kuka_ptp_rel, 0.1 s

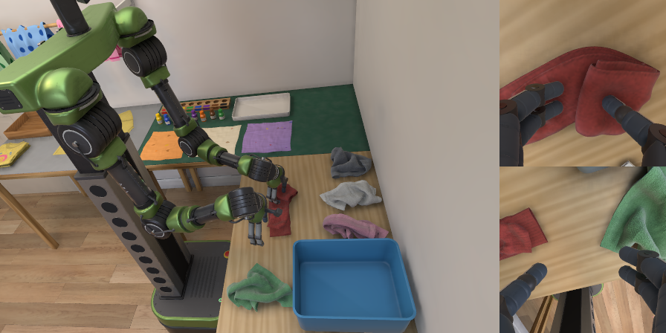R joints 11 5 115 44 -112 109, 474 -225 162, 0 0 -100, -18 -98 0, 78, tips 0 -48 146, 12 47 147, -12 47 147. L joints -33 12 83 -44 -95 -92, 514 46 36, 4 6 -100, 51 85 7, 41, tips 0 30 145, 12 -29 147, -12 -29 147. Torso joints 679. Base. Camera 651 -893 1062, -18 73 -66, 98 9 -17

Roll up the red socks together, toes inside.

R: GRIP(77.8)
L: PTP_REL {A1 0.11, A2 0.04, A3 0.53, A4 0.19, A5 -0.40, A6 -0.55}
L: GRIP(41.6)
